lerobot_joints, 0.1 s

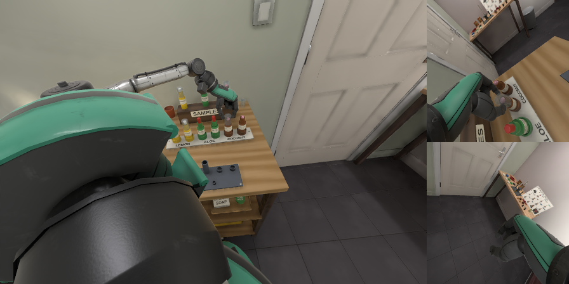R joints 145 102 -108 126 -90 84 -164, 391 -370 272, 0 0 -100, 98 18 0, 10, tips 15 29 125, 15 65 125, 6 43 74, -10 40 66, -21 39 59. L joints 105 108 -100 109 107 -57 -35, 392 471 113, 0 0 -100, -87 48 0, 14, tips 15 -26 124, 15 -66 126, 6 -45 64, -10 -43 57, -22 -42 52. Torso joints 253. Base. Head 57 42. Camera 95 70 467, 33 62 -71, 83 -55 -10
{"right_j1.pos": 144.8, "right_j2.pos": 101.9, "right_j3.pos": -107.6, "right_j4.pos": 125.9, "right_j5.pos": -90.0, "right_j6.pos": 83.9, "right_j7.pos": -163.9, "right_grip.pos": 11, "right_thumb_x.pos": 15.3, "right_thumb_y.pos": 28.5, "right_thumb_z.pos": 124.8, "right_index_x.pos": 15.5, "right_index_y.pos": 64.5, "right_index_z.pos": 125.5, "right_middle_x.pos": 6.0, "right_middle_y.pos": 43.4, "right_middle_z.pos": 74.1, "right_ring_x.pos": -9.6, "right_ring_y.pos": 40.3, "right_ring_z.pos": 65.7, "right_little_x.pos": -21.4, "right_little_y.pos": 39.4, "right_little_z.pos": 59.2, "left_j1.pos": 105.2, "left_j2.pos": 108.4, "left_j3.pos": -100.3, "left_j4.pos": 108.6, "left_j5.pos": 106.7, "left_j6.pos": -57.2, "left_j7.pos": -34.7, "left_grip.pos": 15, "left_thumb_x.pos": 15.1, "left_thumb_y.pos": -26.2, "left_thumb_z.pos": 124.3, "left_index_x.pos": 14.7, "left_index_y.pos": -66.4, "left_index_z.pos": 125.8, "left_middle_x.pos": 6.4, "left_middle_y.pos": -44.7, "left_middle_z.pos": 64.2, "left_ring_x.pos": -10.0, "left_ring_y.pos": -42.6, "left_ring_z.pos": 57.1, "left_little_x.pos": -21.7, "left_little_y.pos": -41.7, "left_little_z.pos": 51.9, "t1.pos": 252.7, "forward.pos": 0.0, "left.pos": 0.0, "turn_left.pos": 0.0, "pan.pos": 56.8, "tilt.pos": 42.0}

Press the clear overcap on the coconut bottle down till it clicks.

{"right_j1.pos": 144.8, "right_j2.pos": 101.9, "right_j3.pos": -107.6, "right_j4.pos": 126.0, "right_j5.pos": -90.0, "right_j6.pos": 83.9, "right_j7.pos": -163.9, "right_grip.pos": 11, "right_thumb_x.pos": 15.2, "right_thumb_y.pos": 28.8, "right_thumb_z.pos": 124.8, "right_index_x.pos": 15.0, "right_index_y.pos": 63.9, "right_index_z.pos": 125.5, "right_middle_x.pos": 5.7, "right_middle_y.pos": 43.6, "right_middle_z.pos": 73.7, "right_ring_x.pos": -10.4, "right_ring_y.pos": 40.2, "right_ring_z.pos": 65.8, "right_little_x.pos": -21.5, "right_little_y.pos": 39.7, "right_little_z.pos": 58.9, "left_j1.pos": 105.3, "left_j2.pos": 108.4, "left_j3.pos": -99.7, "left_j4.pos": 108.6, "left_j5.pos": 106.7, "left_j6.pos": -57.8, "left_j7.pos": -34.4, "left_grip.pos": 16, "left_thumb_x.pos": 15.3, "left_thumb_y.pos": -25.6, "left_thumb_z.pos": 124.2, "left_index_x.pos": 15.0, "left_index_y.pos": -67.0, "left_index_z.pos": 125.6, "left_middle_x.pos": 6.4, "left_middle_y.pos": -44.7, "left_middle_z.pos": 64.2, "left_ring_x.pos": -10.1, "left_ring_y.pos": -42.9, "left_ring_z.pos": 57.0, "left_little_x.pos": -21.3, "left_little_y.pos": -41.7, "left_little_z.pos": 51.8, "t1.pos": 252.7, "forward.pos": -0.1, "left.pos": 0.1, "turn_left.pos": 0.0, "pan.pos": 56.8, "tilt.pos": 42.0}
